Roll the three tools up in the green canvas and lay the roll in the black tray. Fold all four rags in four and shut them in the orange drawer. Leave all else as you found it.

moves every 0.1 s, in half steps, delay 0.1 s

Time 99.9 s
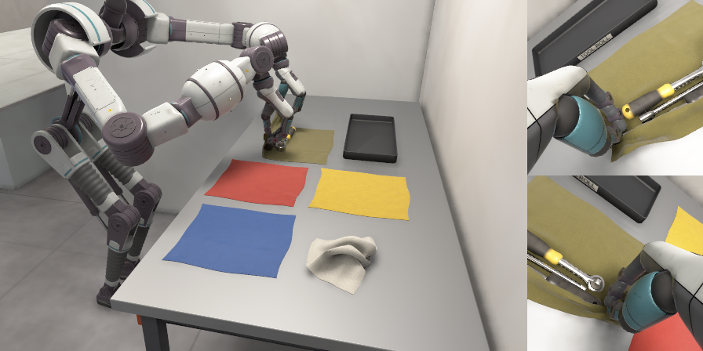C526 R507628584468595508592533478000t523557650i532567654m506565653e411608524 L522629644471596507407470523000t522440649i533433654m506439651e479575758

R517502493503500514500 L523500494504500513500
R517504495502500512500 L524502496504500513500
R517502495502500512500e522484508 L521502494503500514500t503480490i494518492m501504498
R517504493502500512500e521476504 L521502494503500514500
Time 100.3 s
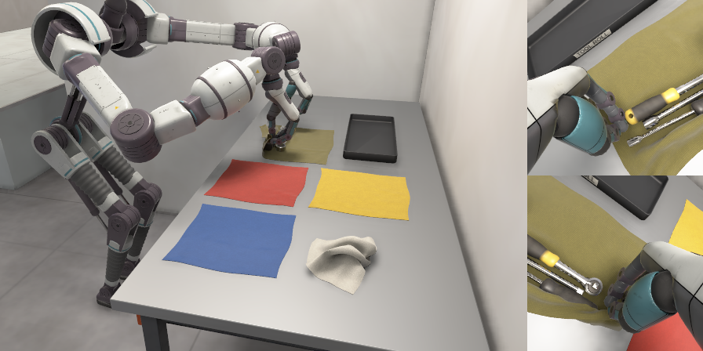C526 R510629583460591510588541479000t523557650i532567654m506565653e415607527 L527629643461592510411460522000t522439648i536435653m506439651e482574752

R519504492502500512500e523472504 L521502494504500513500
R521504494504500511500e524474508 L521502494504500511500t503486494i494514494m500503499
R523506494504500511500e525482514 L520506496504500513500t501493496i495509496m499500500
R523506494502500512500e526486518 L519506494503500514500t500500499i496505498m499498502
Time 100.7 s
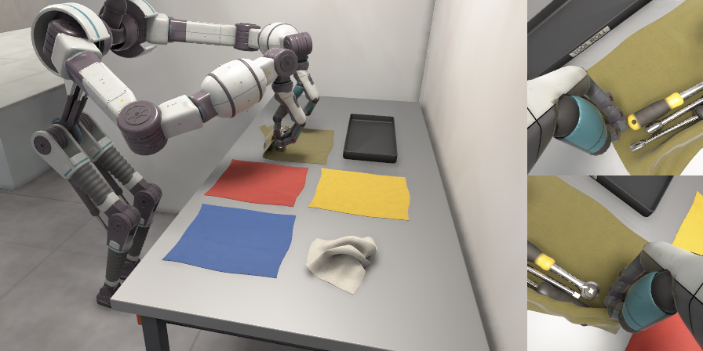C526 R514630582451587512584550480000t523557650i532567654m506565653e420602529 L531629642453587512415451521000t521439649i533434654m506438651e484574746

R523508492502502512500e525484516 L521508494503500514500t500506502i498502500m499496503
R523506492502500510500e525478514 L519506494504500511500t499510503i499499501m499494504
R515504495501500506500e514484508 L512504498503500508500t499510502
Li500499500m499494503
